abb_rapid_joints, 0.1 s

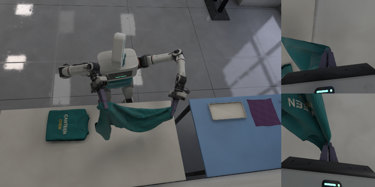R joints 151 35 -93 78 79 -67 -77, 562 -191 1547, 99 9 -12, 6 52 85, 4. L joints 155 53 -134 86 -45 39 113, 621 260 1312, 79 -48 -39, 57 33 75, 3. Torso joints 328. Base. Camera 969 -224 2587, -39 22 -90, 26 96 12
T_ROB_R: MoveAbsJ [151.2,35.0,-93.4,77.9,79.2,-67.5,-76.7], vmax, fine, tool0;
T_ROB_R: g_MoveTo 4.0;
T_ROB_L: MoveAbsJ [154.5,53.2,-133.6,86.2,-45.3,38.8,113.1], vmax, fine, tool0;
T_ROB_L: g_MoveTo 3.3;
Set_torso [327.9];
Set_base [0.0,0.0,0.0];

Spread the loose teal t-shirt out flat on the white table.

T_ROB_R: MoveAbsJ [150.6,37.2,-94.4,82.0,79.3,-70.6,-67.9], vmax, fine, tool0;
T_ROB_R: g_MoveTo 0.0;
T_ROB_L: MoveAbsJ [151.8,52.2,-126.2,79.7,-52.2,46.3,111.3], vmax, fine, tool0;
T_ROB_L: g_MoveTo 5.8;
